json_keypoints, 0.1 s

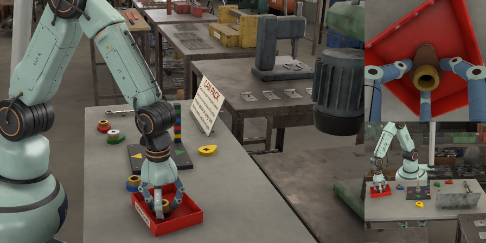R 306 -239 19, 3 1 -100, 72 -69 2, 47, tips 0 -31 146, 28 16 146, -27 16 146. Base. Camera 186 -1155 640, 17 91 -38, 98 -19 0
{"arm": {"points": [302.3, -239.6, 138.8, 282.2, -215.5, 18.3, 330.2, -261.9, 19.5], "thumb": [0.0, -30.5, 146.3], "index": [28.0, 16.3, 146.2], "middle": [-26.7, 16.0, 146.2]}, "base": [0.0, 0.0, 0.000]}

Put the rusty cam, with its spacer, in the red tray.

{"arm": {"points": [302.6, -240.6, 136.9, 286.8, -220.2, 16.7, 325.5, -257.0, 17.2], "thumb": [0.0, -31.1, 146.3], "index": [28.6, 16.9, 146.3], "middle": [-27.3, 16.5, 146.2]}}
